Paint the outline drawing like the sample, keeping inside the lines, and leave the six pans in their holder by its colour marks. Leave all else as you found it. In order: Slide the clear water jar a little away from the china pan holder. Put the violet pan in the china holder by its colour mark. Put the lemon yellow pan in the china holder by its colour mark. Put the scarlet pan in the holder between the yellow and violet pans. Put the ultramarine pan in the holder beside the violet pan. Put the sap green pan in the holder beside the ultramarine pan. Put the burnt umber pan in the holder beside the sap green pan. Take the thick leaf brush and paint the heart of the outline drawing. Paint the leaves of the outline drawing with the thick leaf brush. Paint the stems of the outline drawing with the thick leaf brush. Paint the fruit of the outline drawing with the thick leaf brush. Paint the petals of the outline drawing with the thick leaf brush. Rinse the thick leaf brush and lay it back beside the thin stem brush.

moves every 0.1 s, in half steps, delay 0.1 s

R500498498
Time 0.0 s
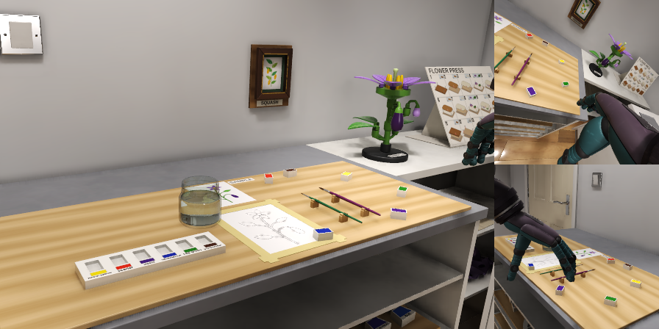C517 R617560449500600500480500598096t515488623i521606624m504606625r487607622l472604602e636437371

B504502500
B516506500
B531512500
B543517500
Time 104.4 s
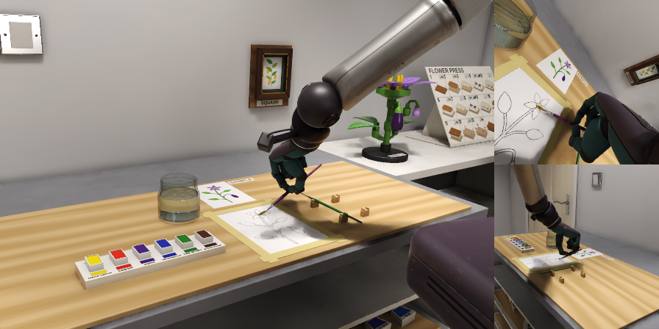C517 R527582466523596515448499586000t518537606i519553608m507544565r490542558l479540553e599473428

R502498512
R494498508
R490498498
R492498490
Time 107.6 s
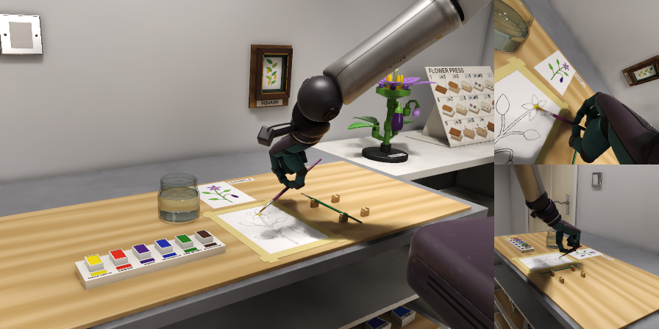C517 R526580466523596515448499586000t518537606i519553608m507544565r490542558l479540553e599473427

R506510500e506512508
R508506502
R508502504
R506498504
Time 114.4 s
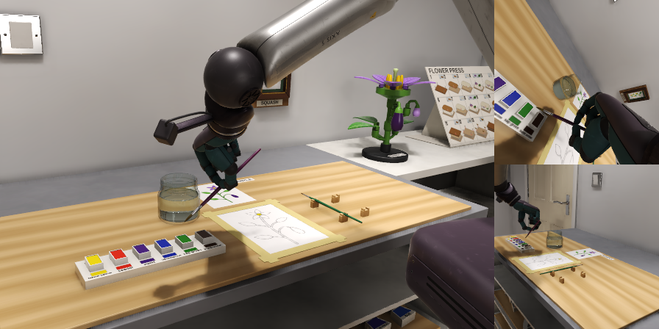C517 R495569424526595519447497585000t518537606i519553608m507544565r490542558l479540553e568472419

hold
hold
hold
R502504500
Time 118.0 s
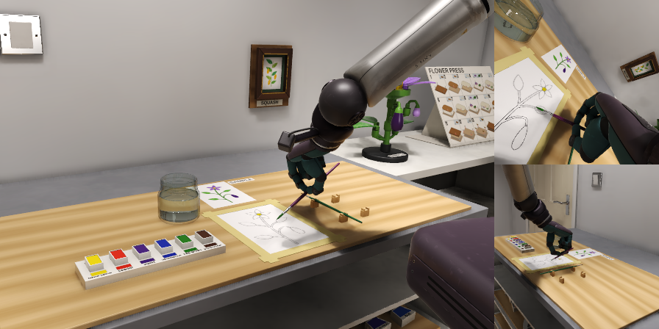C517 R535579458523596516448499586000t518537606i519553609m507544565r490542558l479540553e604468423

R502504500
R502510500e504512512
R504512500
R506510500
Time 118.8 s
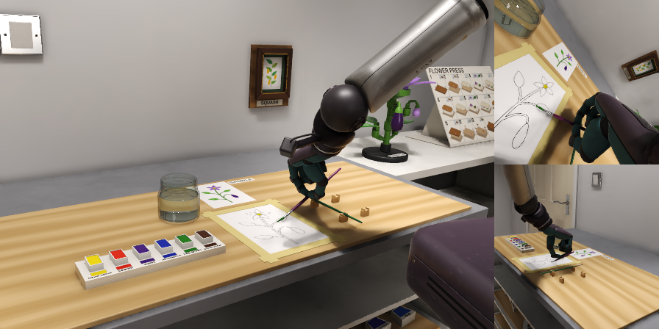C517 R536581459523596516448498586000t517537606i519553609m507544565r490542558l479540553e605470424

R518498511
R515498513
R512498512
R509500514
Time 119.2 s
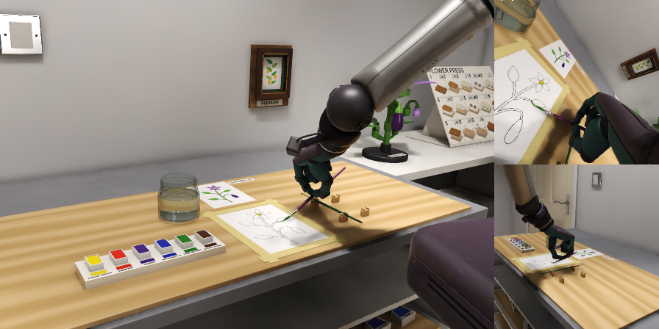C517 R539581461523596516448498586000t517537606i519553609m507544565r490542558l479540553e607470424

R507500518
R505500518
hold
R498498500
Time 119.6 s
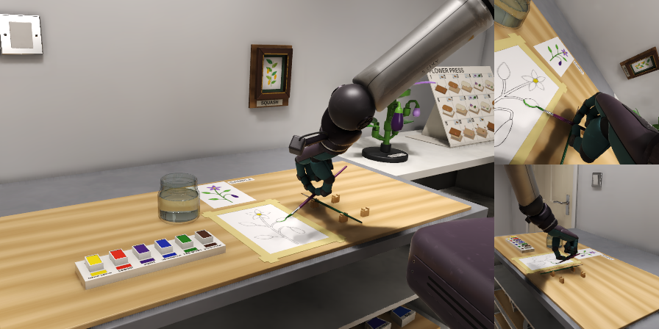C517 R540582464523596516448499586000t517537606i519553609m507544565r490542558l479540553e608470424

R490498494
R480498489
R479498485
R483498481
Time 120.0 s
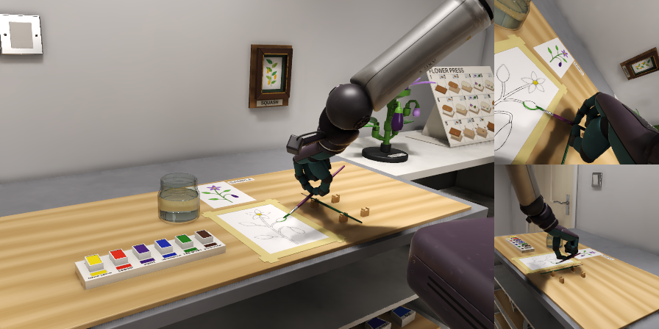C517 R538582463523596516448498586000t517537606i519553609m507544565r490542558l479540553e606470425

R489498482
R495498484
R499498484e502504504
R503498486e504502502
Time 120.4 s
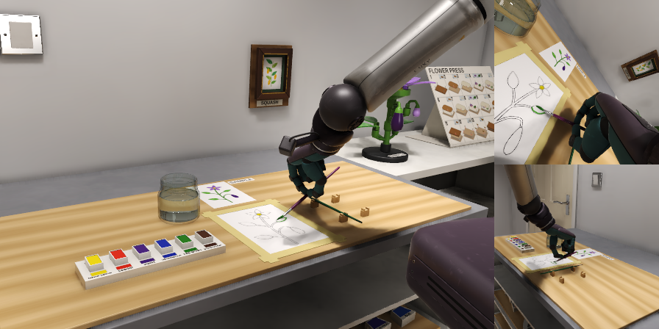C517 R535581460523596516448498586000t517537606i519553609m507544565r490542558l479540553e604470425

R512500492
R518500501
R522498509
R519498517
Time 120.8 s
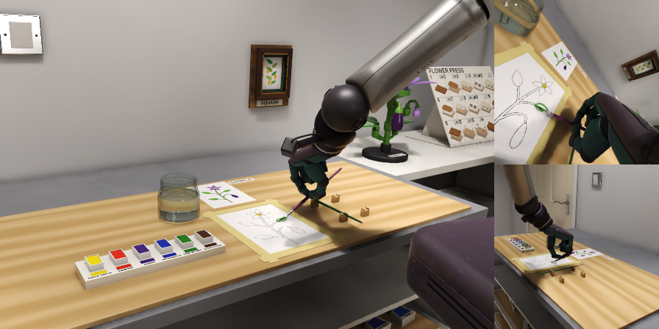C517 R537582460523596516448498586000t517537606i519553609m507544565r490542558l479540553e606470424

R515498521
R511498522
R502498512
R490500498
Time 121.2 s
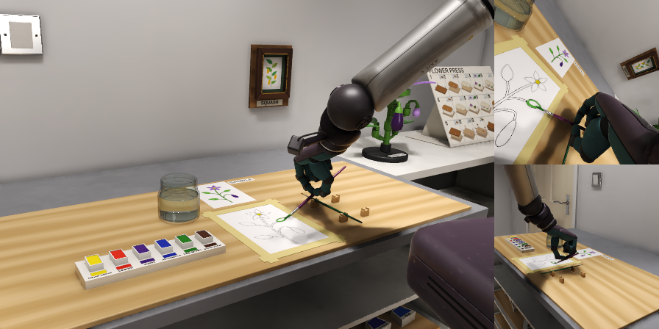C517 R539581463523596516448498586000t517537606i519553609m507544565r490542558l479540553e608470424

R481500485
R479498481
R487498477
R497498478
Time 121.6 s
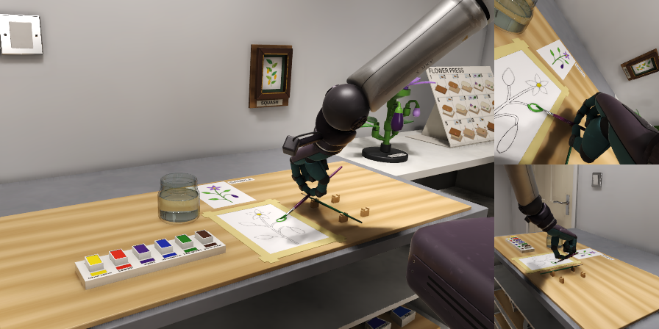C517 R536581461523596516448498586000t517537606i519553609m507544565r490542558l479540553e605470425

R510498490
R520498505
R521498519e522504501
R517500523e520506505
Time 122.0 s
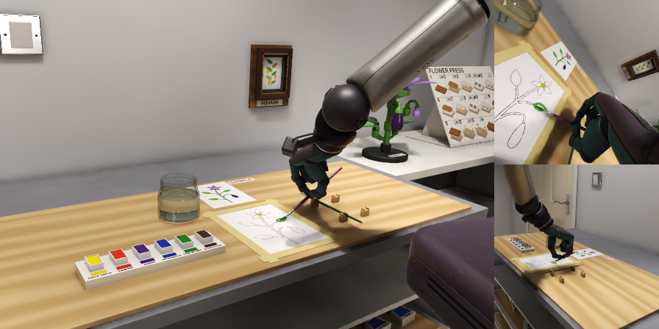C517 R537581460523596516448498586000t517537606i519553609m507544565r490542558l479540553e606470424

R502500512
R490498496
R483498481
R485498477
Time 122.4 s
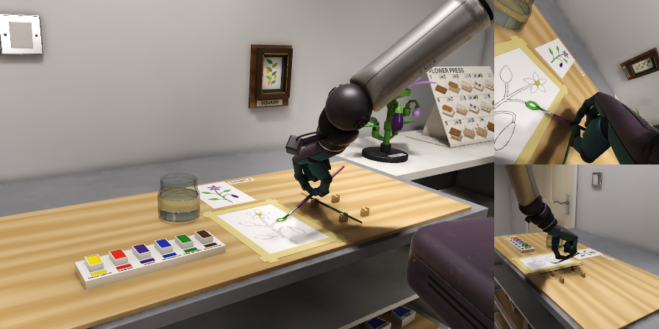C517 R537581462523596516448498586000t517537606i519553609m507544565r490542558l479540553e606471425

R499500486
R512500498
R519498513
R517498519
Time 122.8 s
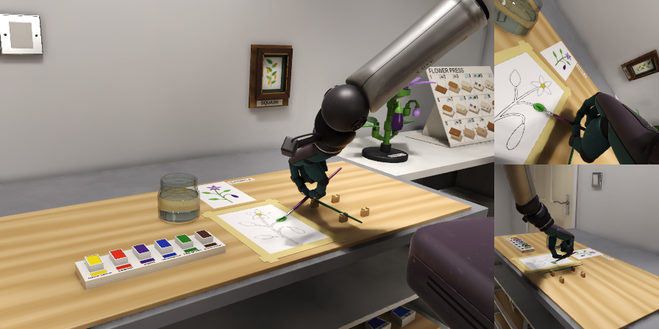C517 R537582460523596516448498586000t517537606i519553609m507544565r490542558l479540553e606470425

R504498508
R492498494
R487498483
R491498486
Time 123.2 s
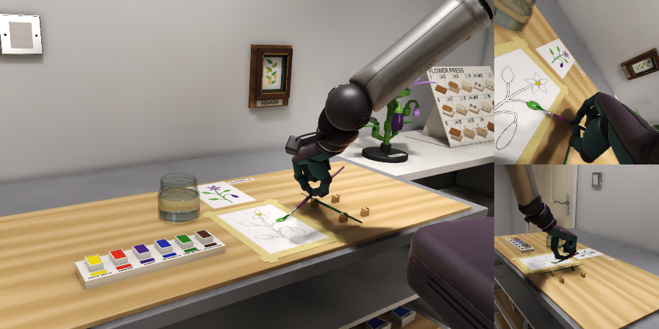C517 R537581462523596516448498586000t517537606i519553609m507544565r490542558l479540553e606470425

R502498496
R512498506
R512500504
R504498496
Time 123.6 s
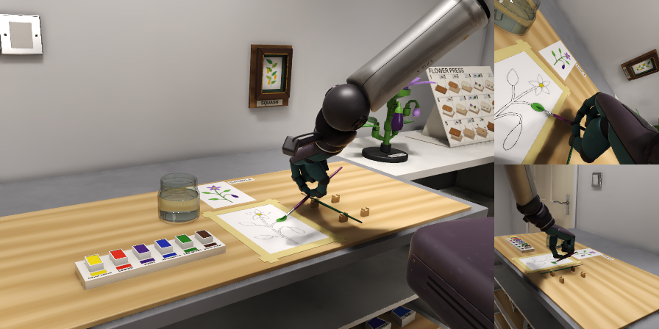C517 R537581461523596516448498586000t517537606i519553609m507544565r490542558l479540553e606470424

R496490492
R492482490
R485482479
R479486465e488496498
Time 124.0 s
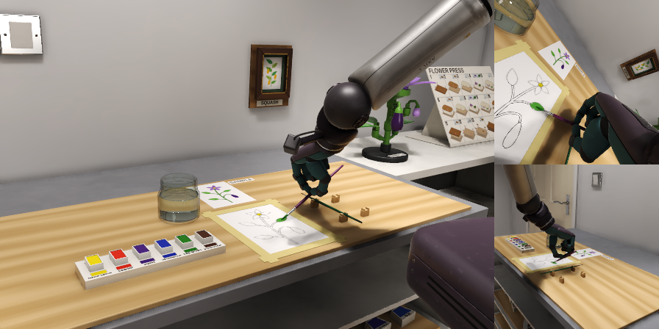C517 R537580460523596516448498586000t517537606i519553609m507544565r490542558l479540553e605468423

R474494455
R476500457
R483502469
R493502486
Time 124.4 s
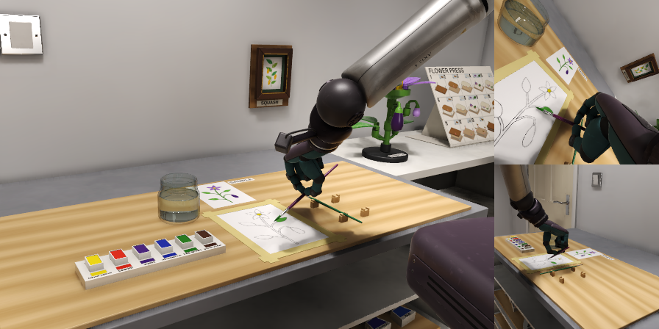C517 R532579453523596516448498586000t517537606i519553609m507544565r490542558l479540553e601469423

hold
hold
hold
R502504500
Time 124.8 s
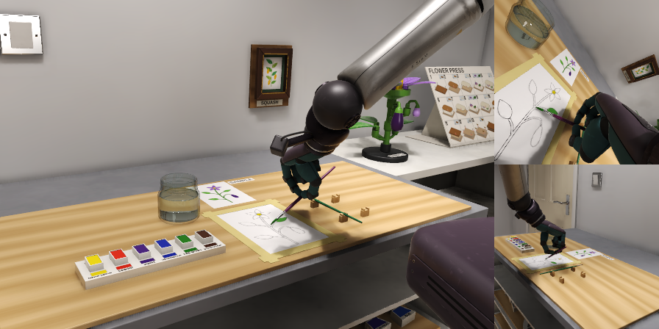C517 R531579452523596516448498586000t517537606i519553609m507544565r490542558l479540553e601469424

R504508500
R504510500
R506508500
R506506504
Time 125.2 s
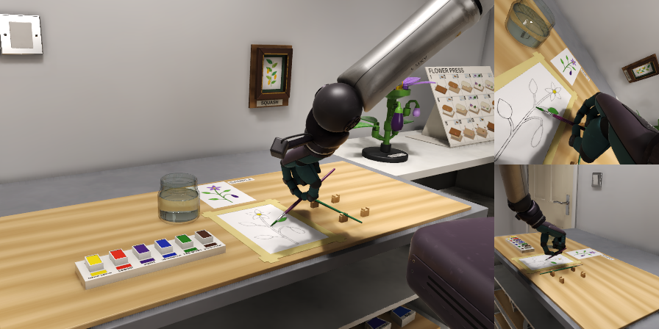C517 R532581453523596516448498586000t517537606i519553609m507544565r490542558l479540553e601470425

R508502510
R505500514
R507498516
R507498516
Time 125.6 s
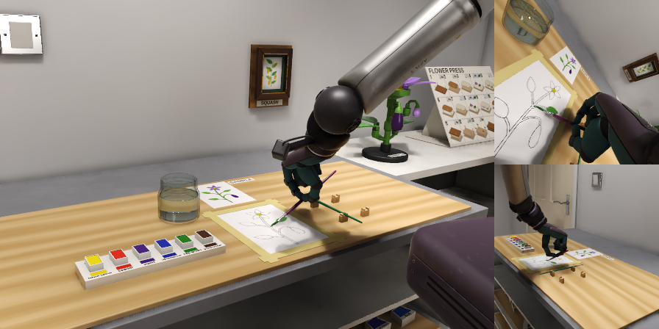C517 R532581454523596516448498586000t517537606i519553609m507544565r490542558l479540553e601470425

R511498516
R515498517
R517498517
R508498504
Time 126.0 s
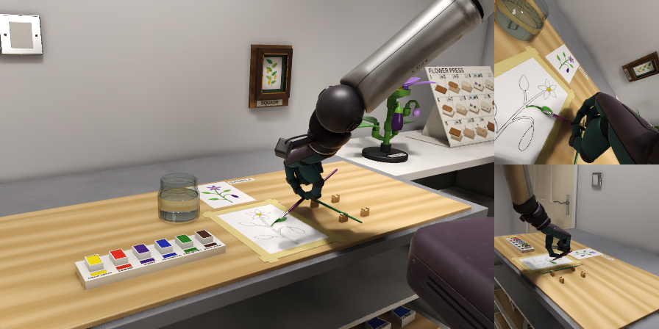C517 R534581457523596516448499586000t517537606i519553609m507544565r490542558l479540553e603470425

R498498490
R489498482
R489498480
R491498480
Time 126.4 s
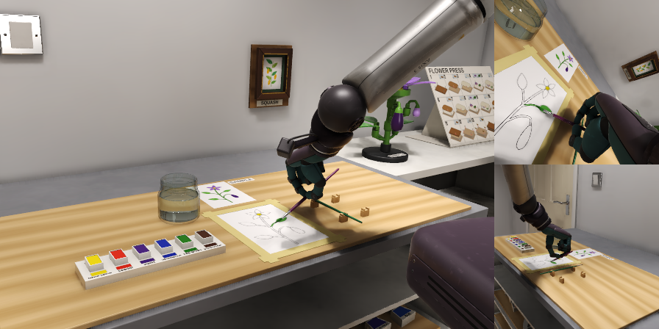C517 R534581457523596516448498586000t517537606i519553609m507544565r490542558l479540553e603470425

R495498478
R497498478e498502504
R499498480e500504504
R499496486e500502500
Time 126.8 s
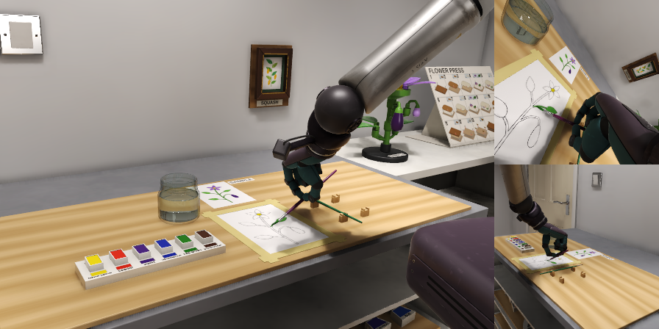C517 R532581453523596516448498586000t517537606i519553609m507544565r490542558l479540553e601470425

R498494494e498496496
R498490496
R500488498
R498490500
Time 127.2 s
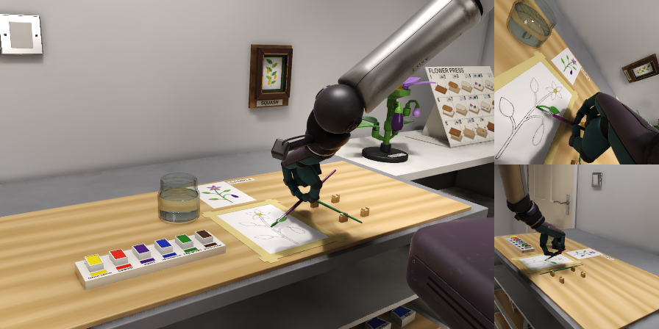C517 R532580452523596516448498586000t517537606i519553609m507544565r490542558l479540553e601469424

R494494500
R494502500
R498508498
R504510498
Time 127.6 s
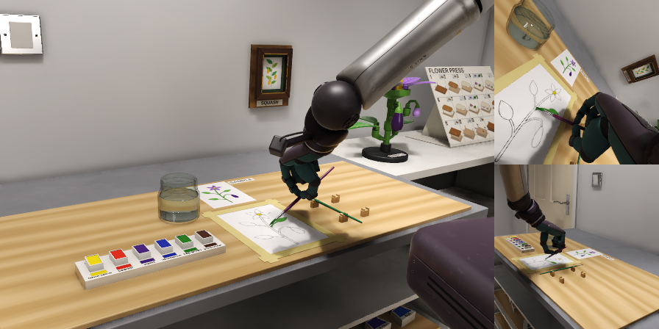C517 R531580452523596516448498586000t517537606i519553609m507544565r490542558l479540553e600469424

R504508500
R496504504
R486502505
R480500505
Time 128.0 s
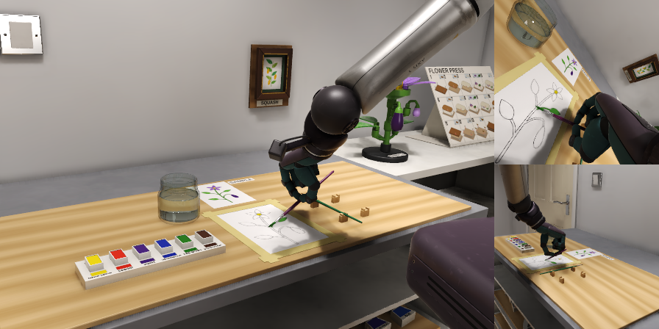C517 R530581453523596516448498586000t517537606i519553609m507544565r490542558l479540553e599471425

R478498505
R476498503
R478498501
R494498500
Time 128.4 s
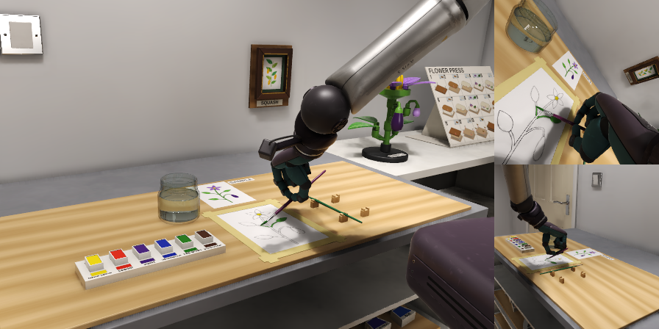C517 R526581454523596516448499586000t517537606i519553609m507544565r490542558l479540553e596472427

R514498499
R526498495
R528498493
R526498491e520496497
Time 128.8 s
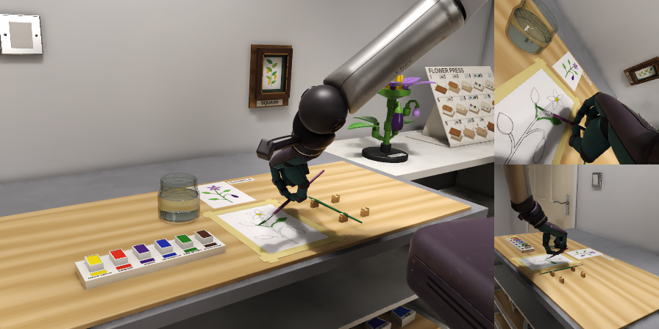C517 R527581453523596516448498586000t517537606i519553609m507544565r490542558l479540553e598471426

R522498491
R514496495
R506492496
R502488498
